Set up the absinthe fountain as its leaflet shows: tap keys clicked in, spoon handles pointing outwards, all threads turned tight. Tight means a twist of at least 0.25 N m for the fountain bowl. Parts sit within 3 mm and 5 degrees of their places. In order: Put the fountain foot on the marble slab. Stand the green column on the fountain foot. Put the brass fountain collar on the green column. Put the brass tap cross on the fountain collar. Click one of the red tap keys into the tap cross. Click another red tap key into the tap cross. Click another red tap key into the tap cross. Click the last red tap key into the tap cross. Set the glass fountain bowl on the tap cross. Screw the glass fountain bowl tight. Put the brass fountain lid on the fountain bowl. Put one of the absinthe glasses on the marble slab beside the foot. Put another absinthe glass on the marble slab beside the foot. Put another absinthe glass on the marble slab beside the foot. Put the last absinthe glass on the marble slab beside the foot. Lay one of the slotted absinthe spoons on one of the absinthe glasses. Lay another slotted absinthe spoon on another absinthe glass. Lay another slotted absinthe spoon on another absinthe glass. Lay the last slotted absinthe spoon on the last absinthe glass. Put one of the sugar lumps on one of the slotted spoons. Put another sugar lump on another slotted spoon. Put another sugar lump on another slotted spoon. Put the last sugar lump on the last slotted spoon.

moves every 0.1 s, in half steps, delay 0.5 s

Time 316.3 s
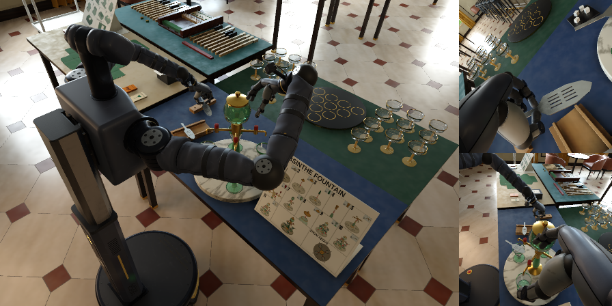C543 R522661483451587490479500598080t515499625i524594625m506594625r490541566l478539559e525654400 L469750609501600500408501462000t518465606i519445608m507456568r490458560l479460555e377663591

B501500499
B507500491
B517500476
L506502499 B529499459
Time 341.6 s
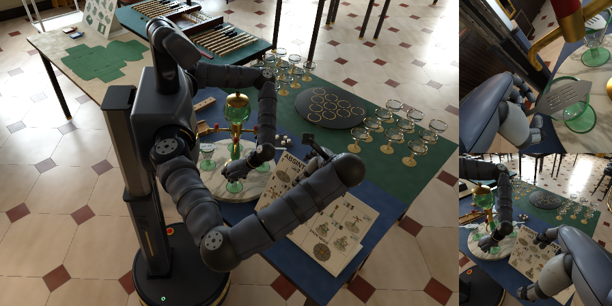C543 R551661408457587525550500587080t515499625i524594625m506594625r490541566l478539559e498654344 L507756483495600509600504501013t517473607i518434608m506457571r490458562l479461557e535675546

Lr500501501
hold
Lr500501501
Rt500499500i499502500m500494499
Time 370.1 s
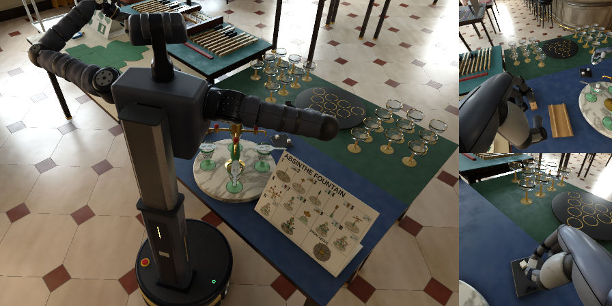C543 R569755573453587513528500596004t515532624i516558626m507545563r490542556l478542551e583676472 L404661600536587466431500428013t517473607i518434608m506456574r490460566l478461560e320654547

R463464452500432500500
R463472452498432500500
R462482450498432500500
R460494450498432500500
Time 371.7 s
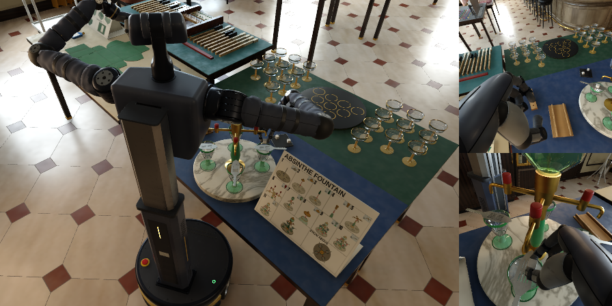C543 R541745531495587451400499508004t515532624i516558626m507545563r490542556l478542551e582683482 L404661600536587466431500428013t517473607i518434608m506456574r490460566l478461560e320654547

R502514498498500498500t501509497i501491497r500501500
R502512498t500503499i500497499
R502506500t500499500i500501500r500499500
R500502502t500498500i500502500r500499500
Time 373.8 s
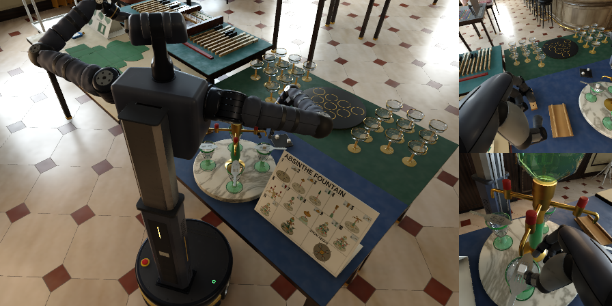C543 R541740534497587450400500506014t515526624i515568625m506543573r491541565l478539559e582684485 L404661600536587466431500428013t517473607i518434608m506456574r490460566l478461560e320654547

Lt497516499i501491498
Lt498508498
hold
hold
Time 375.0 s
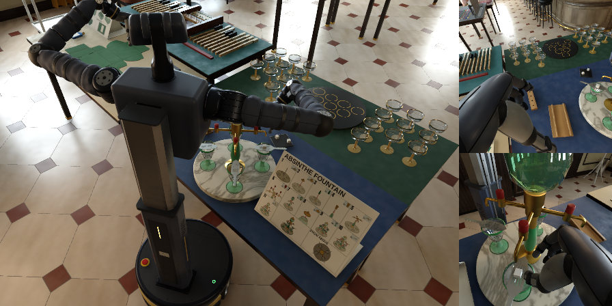C543 R541732537493586450401500514014t515526624i515568625m506543574r491541566l478539559e582682485 L404661600536587466431500428070t515512623i515398625m506456574r490460566l478461560e320654547

R497382545500534500500e501476526
R497382545500534500500e499476532
R499382544500534500500e498474536
R499386542500532502500
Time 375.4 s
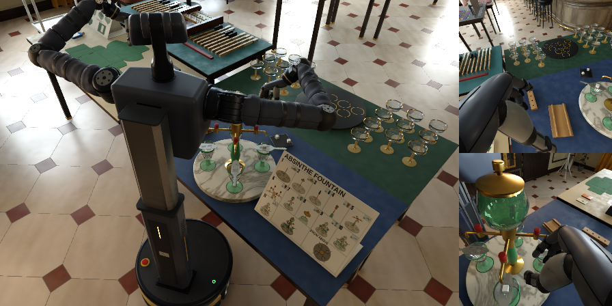C543 R541706547481587454407500538014t515526624i515568625m506543574r491541566l478539559e584676485 L404661600536587466431500428070t515512623i515398625m506456574r490460566l478461560e320654547

R498404534500528502500
R499430524500520500500
R499462512500510500500
R500488504500504500500
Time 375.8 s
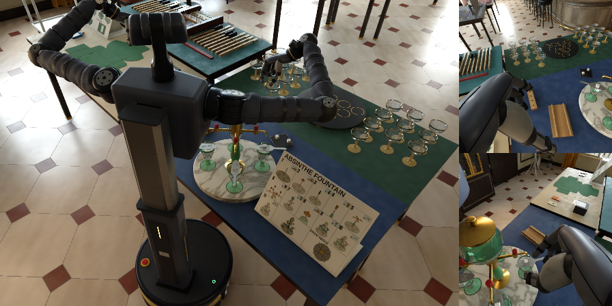C543 R540681557470587460420500560014t515526624i515568625m506543574r491541566l478539559e584671491 L404661600536587466431500428070t515512623i515398625m506456574r490460566l478461560e320654547

hold
hold
R500500500
hold
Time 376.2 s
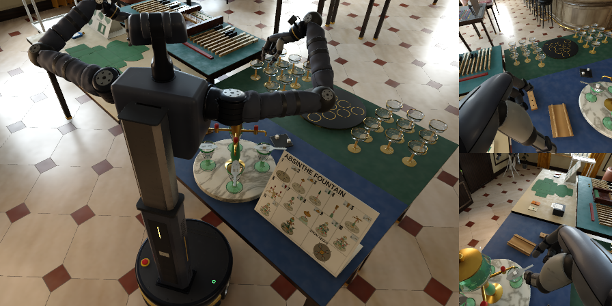C543 R539662564463587466432500573014t515526624i515568625m506543574r491541566l478539559e583665498 L404661600536587466431500428070t515512623i515398625m506456574r490460566l478461560e320654547

hold
B500500496
B499500488
B497500477
B496500466
R504500496 L504498498 B496500456
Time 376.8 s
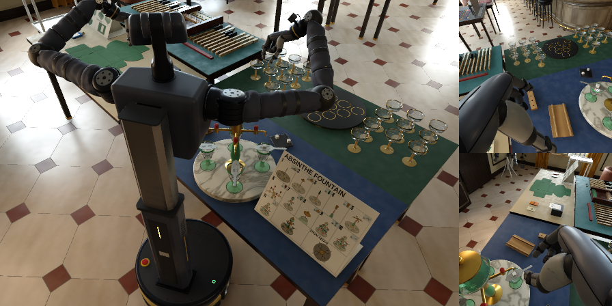C543 R539661564463587466433500574014t515526624i515568625m506543574r491541566l478539559e583665499 L404661600536587466431500428070t515512623i515398625m506456574r490460566l478461560e320654547

R504500496 B495500447
L504500500 B494500439
B493500432
B492501427
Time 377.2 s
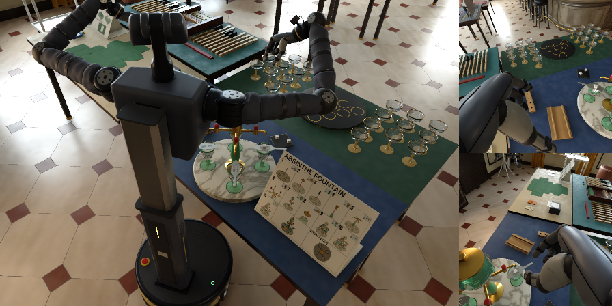C543 R543662559462587468436500577014t515526624i515568625m506543574r491541566l478539559e583665494 L409662602535587464428500431070t515512623i515398625m506456574r490460566l478461560e322654550

R500500496 B492501423
B492501421
L500500500 B492501420
B492501421
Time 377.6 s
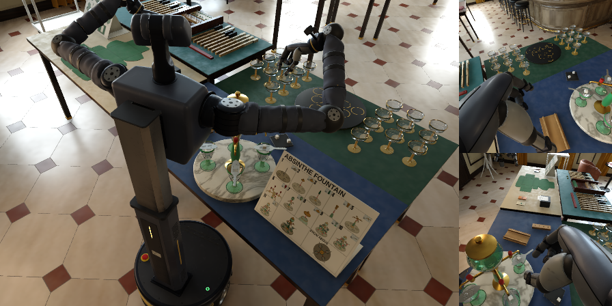C543 R554662539457587475450500587014t515526624i515568625m506543574r491541566l478539559e583665470 L430661603528587459417500444070t515512623i515398625m506456574r490460566l478461560e334654566

L500500500 B492501424
B492501428
B493500433
B494500439
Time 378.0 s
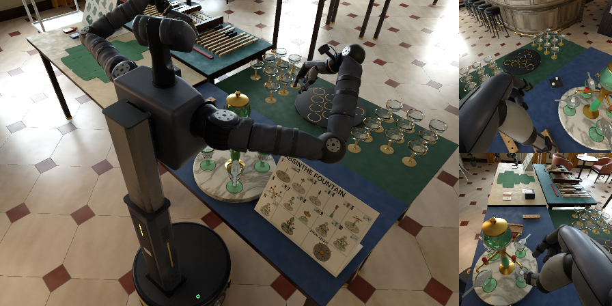C543 R565662504452587487474500597014t515526624i515568625m506543574r491541566l478539559e573665426 L461661599516587453405500468070t515512623i515398625m506456574r490460566l478461560e362654590

L498500502 B495500447
B495500456
B496500466
R498498502 L496500502 B498500477
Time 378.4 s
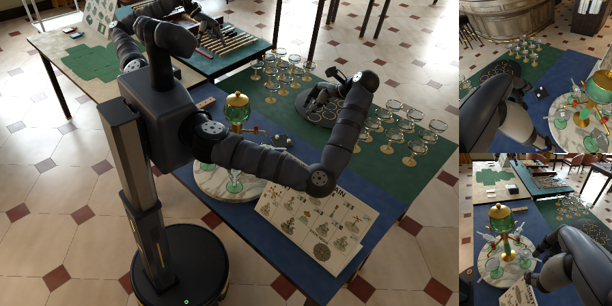C543 R566662477450587497494500600014t515526624i515568625m506543574r491541566l478539559e562665402 L484661590507587451401500487070t515512623i515398625m506456574r490460566l478461560e382654599

R498498504 B499500488
R501500506
hold
hold
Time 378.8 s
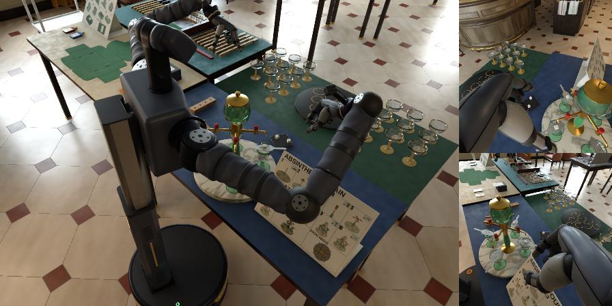C543 R564662456450587505509500600014t515526624i515568625m506543574r491541566l478539559e547665382 L499661581499587450400500502070t515512623i515398625m506456574r490460566l478461560e401654606

hold
hold
hold
hold
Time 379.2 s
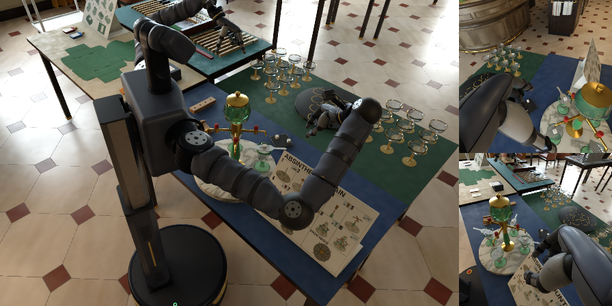C543 R563662453450587506512500599014t515526624i515568625m506543574r491541566l478539559e542665377 L502661579498587450400500505070t515512623i515398625m506456574r490460566l478461560e407654607

hold
hold
hold
hold
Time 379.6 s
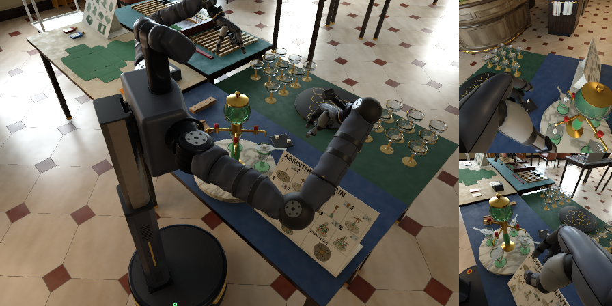C543 R563662453450587506512500599014t515526624i515568625m506543574r491541566l478539559e543665377 L502661579498587450400500505070t515512623i515398625m506456574r490460566l478461560e407654607

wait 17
L512524503500496500500t500487502i500507501
L525552507500490500500t500483502i500512501
L539580512500486500500t500485501
L550598515500482500500t500490499
L552608517500482500500t500490500i500505499
L552608517500480498500t500487500i500509499
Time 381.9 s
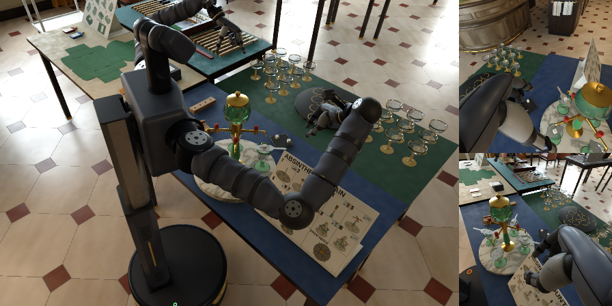C543 R563662453450587506512500599014t515526624i515568625m506543574r491541566l478539559e543665377 L503663579498587450400500504066t515510624i515400626m506456574r490460566l478461560e407654607

L554608516500480498500t500488500i500509499
L554608514500480500500t500490500i500511500e535506506
L554608514502480500500t500492500i500512500e543506507
L554606516502480498500t500502500i500502500e549512507
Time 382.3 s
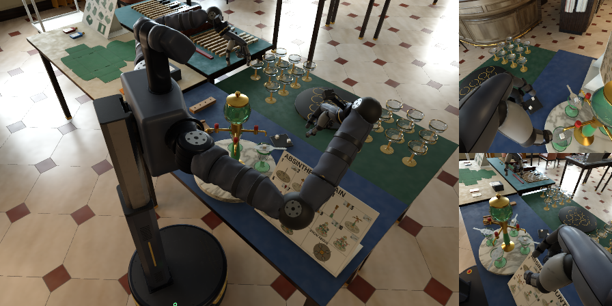C543 R563662453450587506512500599014t515526624i515568625m506543574r491541566l478539559e543665377 L511680581503587450400500494045t515493624i515410626m506456574r490460566l478461560e408656607

L554608514500480498500t500496499i500505499m500500499r500500499l500500499e557516506
L554608516500480500500t500498500i500503500m500500501r500500501l501500500
L556608514502480500500t500496500r500500501
L556608514502480500500i500503500m500500501r500500501
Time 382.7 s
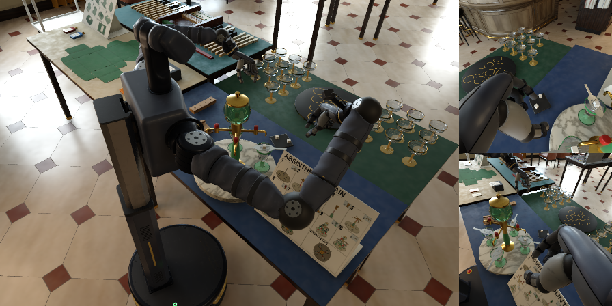C543 R563662453450587506512500599014t515526624i515568625m506543574r491541566l478539559e543665377 L523703585510586451402499480025t515480625i515423625m506456574r490460566l478461560e413659608

L558608512502480498500t500497499i500503499m500500499r500500499e580532491
L560608512500480498500t500499500i500502500m499500500r500500499e583538485
L560606512500480500500t500497500i500503500m500500499e582552479
L560606512502480500500t500493499i501506499m500500497r500500497l500500498e575568472
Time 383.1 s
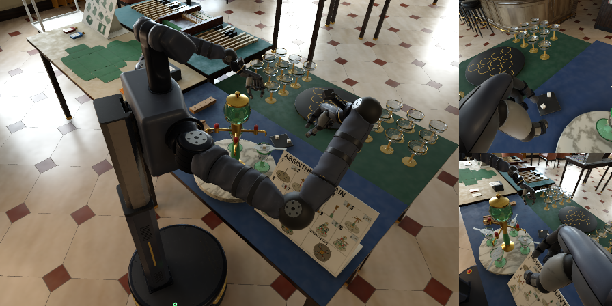C543 R563662453450587506512500599014t515526624i515568625m506543574r491541566l478539559e543665377 L535727588516586452406499466019t515476624i515429625m507457574r490460566l479461559e426662610

L560604512502482500500t500501500i500499500m500500501r500500501l499500500e569582464
L557598510502484498500i499498500r500500501e564584457
L544584499502488498500i499497501m500500502l500500501e550574456
L531564489e536556462
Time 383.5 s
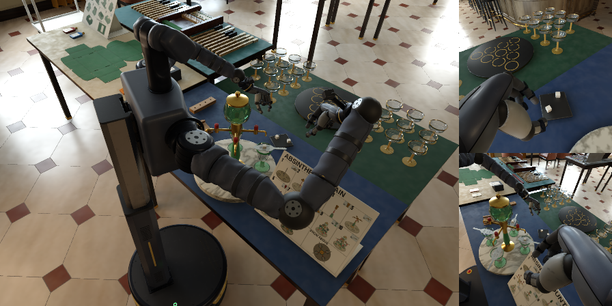C543 R563662453450587506512500599014t515526624i515568625m506543574r491541566l478539559e543665377 L549753591524586455412499452015t515474624i515432625m506457574r490460566l479461560e447672606

L517536492500496500500e520534476
Le505516491
hold
hold
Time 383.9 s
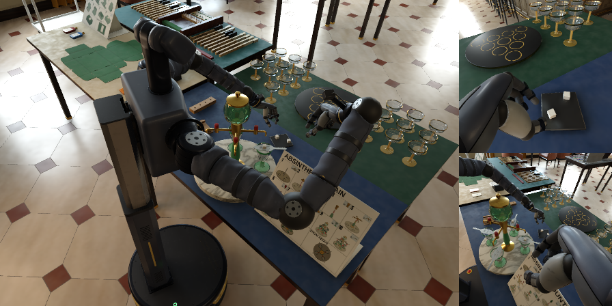C543 R563662453450587506512500599014t515526624i515568625m506543574r491541566l478539559e543665377 L559772592528587458417500444014t515474624i515432625m506457574r490460566l478461559e458684600

hold
hold
L509518491502496500500
L514536482502494500500
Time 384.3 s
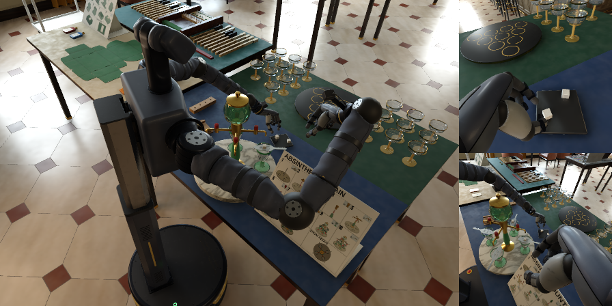C543 R563662453450587506512500599014t515526624i515568625m506543574r491541566l478539559e543665377 L562779590529587459419500442015t515475624i515432625m506457574r490460566l479461560e463692595

L512538483
L509524489500498498500t500496500i500504500
L505514493t500495500i500505500
L502506498i500505500
Lt499496500i500505500
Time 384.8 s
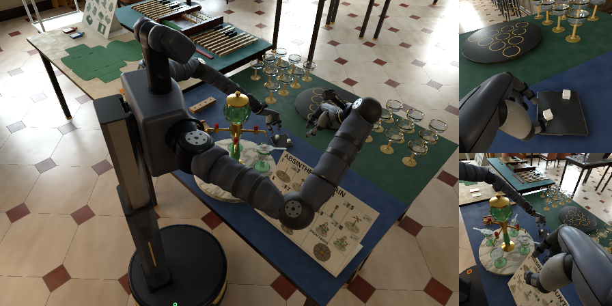C543 R563662453450587506512500599014t515526624i515568625m506543574r491541566l478539559e543665377 L563780590529587460419500441015t515475624i515432625m506457574r490460566l479461560e462694594

L500500500t500497500i501505500
Lt500497500i501506500
Lt500496500i501506500
Lt500497499i500504499
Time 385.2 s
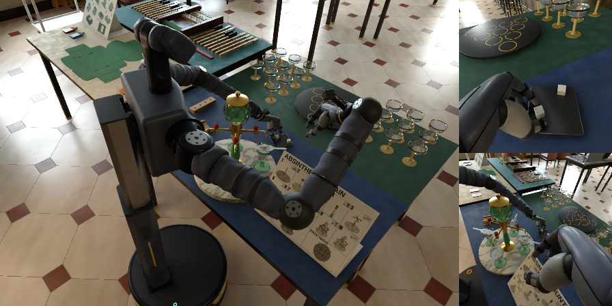C543 R563662453450587506512500599014t515526624i515568625m506543574r491541566l478539559e543665377 L565786587531587460420500439011t515472624i515434626m506457574r490460566l479461560e464700590

Lt501493498i501507497m500500498r500500498l500500498
Lt501488496i502511495m500500497r500500497l501500497
Lm500500497
L500492500m500500497r500500497l501499497
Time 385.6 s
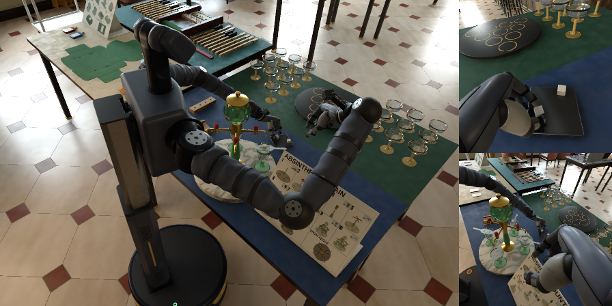C543 R563662453450587506512500599014t515526624i515568625m506543574r491541566l478539559e543665377 L565786587531587460420501439005t515468624i516440626m506457574r490460566l479461560e464701590

L500480500i501511497m500500497r500500497
L500466500m500500497l500500498
L500458500m500500497r500500497l500500498
L500472500
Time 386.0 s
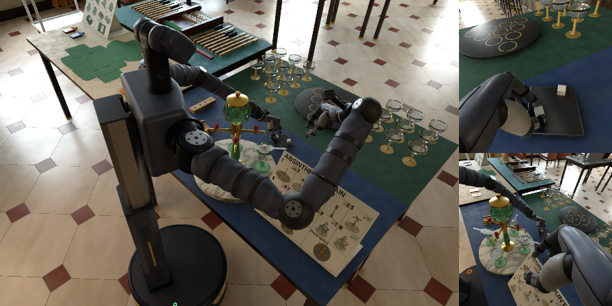C543 R563662453450587506512500599014t515526624i515568625m506543574r491541566l478539559e543665377 L565786587531587461420501439004t515468624i516441625m506457573r490460564l479461558e464701590

L498490500m500500497r500499497l500499498
hold
L500500500m500500497l500499498
Lr499499499
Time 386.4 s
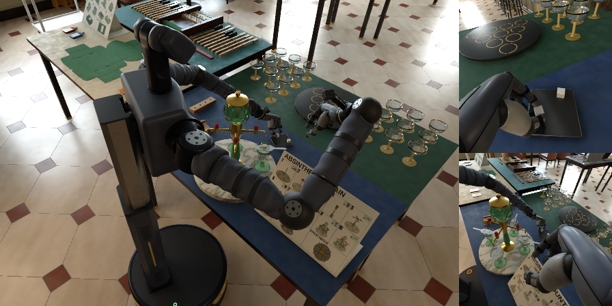C543 R563662453450587506512500599014t515526624i515568625m506543574r491541566l478539559e543665377 L565782587531587461420501439003t515467624i516441626m507457569r490460561l479460555e462699592

L500494500
L500472498500502500500m500499498r500499499l500499499e499476512
L498442500500506500500
L496408500500510500500
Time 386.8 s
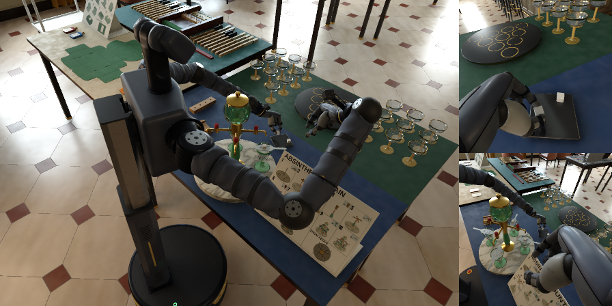C543 R563662453450587506512500599014t515526624i515568625m506543574r491541566l478539559e543665377 L565779587531587461420501439003t515467624i516441626m507456565r490459558l479459552e461698593

L496386500498512502500r499499499
L496374498498512502500
L496376498500512500500
L496398496500512500500e482444518
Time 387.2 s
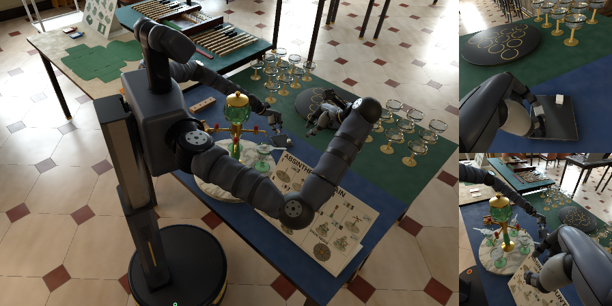C543 R563661453450587506512500599014t515526624i515568625m506543574r491541566l478539559e543665377 L565774587530587460420501440004t515467624i516441626m507456563r490458557l478458551e461696594

L498424498498510500500e489456511
L500458498e494478505
L500486500
hold
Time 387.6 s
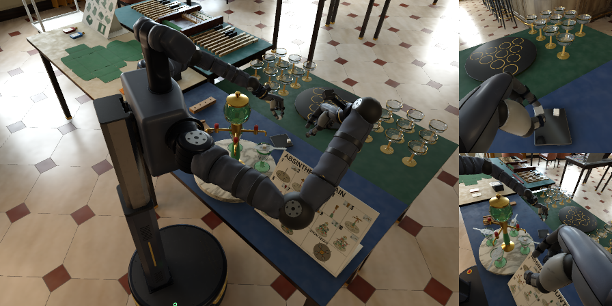C543 R563662453450587506512500599014t515526624i515568625m506543574r491541566l478539559e543665377 L564750587527587458415500447004t515467624i516441626m507455562r490457556l478458551e457680602

hold
B499500500
B492500504
B480500510
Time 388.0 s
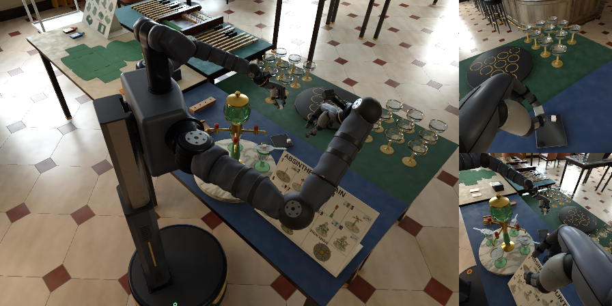C543 R563661453450587506512500599014t515526624i515568625m506543574r491541566l478539559e543665377 L564736586524586456413500452004t515467624i516441626m507455562r489457556l478458551e454671604

B466499517
B453499523
R486494498 L488492497 B445499527
B440499529
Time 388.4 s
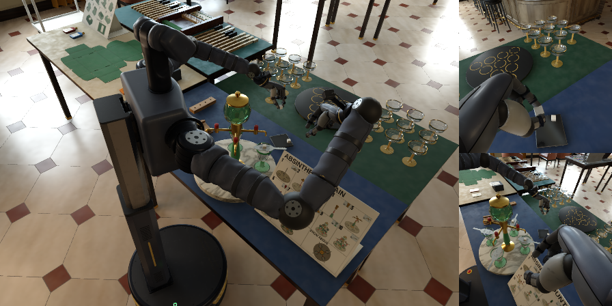C543 R563662453450586506511500599014t515526624i515568625m506543574r491541566l478539559e542665377 L563737587524586456413500451004t515467624i516441626m507455562r489457556l478458551e453671604

L498498500 B440498530
B444498528
B452499523
L504502500 B463499517
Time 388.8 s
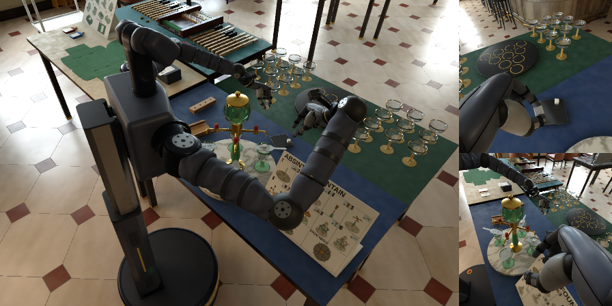C543 R550662453450586503506500600014t515526624i515568625m506543574r491541566l478539559e535665376 L543737586527586457415500447004t515467624i516441626m507455562r489457556l478458551e436671599

R506502499 B477500511
L508504501500500502500
hold
hold
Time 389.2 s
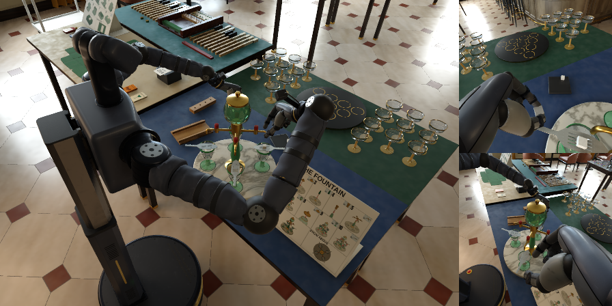C543 R528661451450587499497500600014t515526624i515568625m506543574r491541566l478539559e520665373 L509736583531586460421500439004t515467624i516441626m507455562r489457556l478458551e401671587

hold
hold
hold
hold
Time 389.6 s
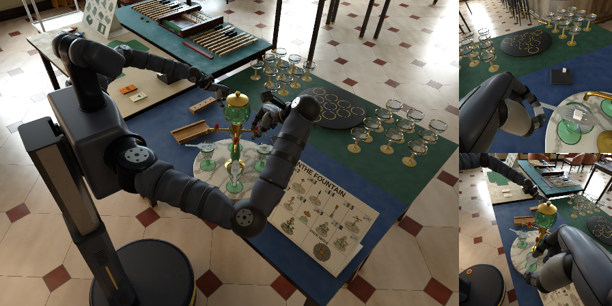C543 R521661449450587498495500600014t515526624i515568625m506543574r491541566l478539559e514665371 L499736581531587461422500437004t515467624i516441626m507455562r489457556l478458551e388671580

hold
hold
hold
L487502475500510500500
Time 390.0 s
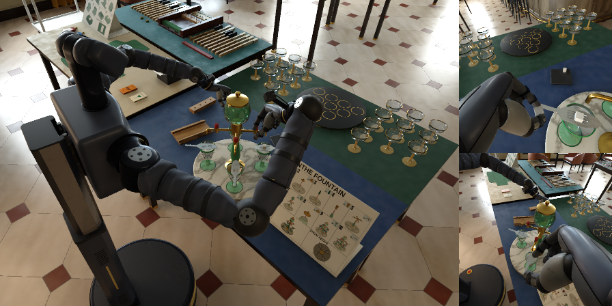C543 R521661449450587497495500600014t515526624i515568625m506543574r491541566l478539559e514665371 L499736581531586461422500437004t515467624i516441626m507455562r489457556l478458551e389671580

L478506448500522500500
L468510425500530500500
L462510408500538498500
L453506400500540498500
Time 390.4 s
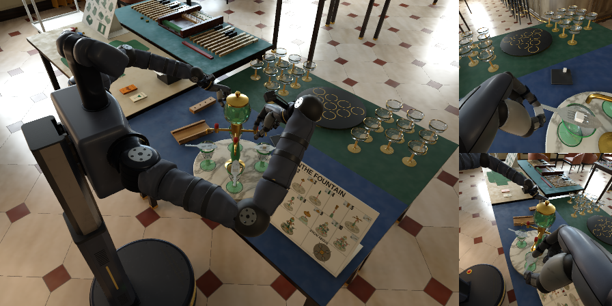C543 R522662450450587497495500600014t515526624i515568625m506543574r491541566l478539559e514665371 L500737581531587461422500437004t515467624i516441626m507455562r489457556l478458551e388671580

L449502401500540500500e476498503
L449506401500540500500
L453512402498540498500
L460524408498538498500
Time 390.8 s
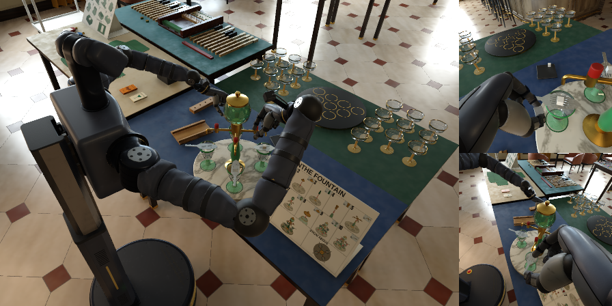C543 R522662449450587497495500600014t515526624i515568625m506543574r491541566l478539559e514665371 L494738569524587456412500452004t515467624i516441626m507455562r489457556l478458551e385672581

L469530417498534500500
L481532438498522500500
L492530461
L498520480500502500500
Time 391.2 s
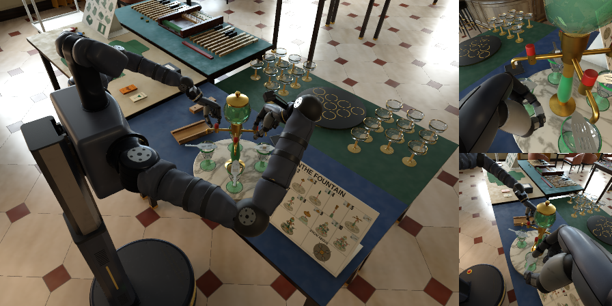C543 R521662449450587497495500600014t515526624i515568625m506543574r491541566l478539559e514665371 L483740547511587451402501479004t515467624i516441626m507455562r489457556l478458551e380673581

hold
hold
hold
L498506502
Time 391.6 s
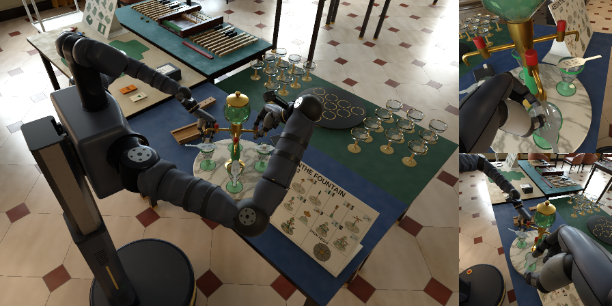C543 R522662449450587497495500600014t515526624i515568625m506543574r491541566l478539559e514665371 L477746532502586449400502500004t515467624i516441626m507455562r489457556l478458551e380678580

L500512502t501492498i502509497
L500512500t500497499i500503499
L500506500t500501500i500499500
Lt500502500i499498500
L500500500500498498500t500503500i500497500
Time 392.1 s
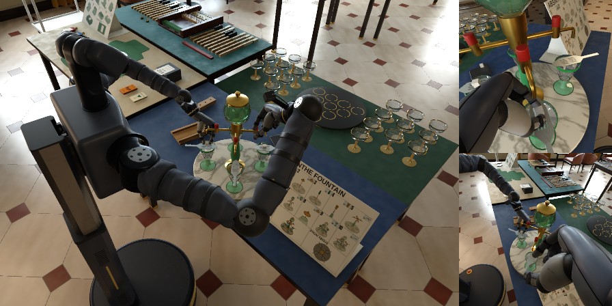C543 R521662449450587497495500600014t515526624i515568625m506543574r491541566l478539559e514665371 L477748530501586449400502500004t515467624i516441626m507455562r489457556l478458551e381679580

Lt500504500i499496500
L498498502500500500500t500505500i499494500m500501505r500501504l500502504
L499480510t500503500m500501504r500501503l500501503e494482505
L500462520m500501507r500502507l501502506
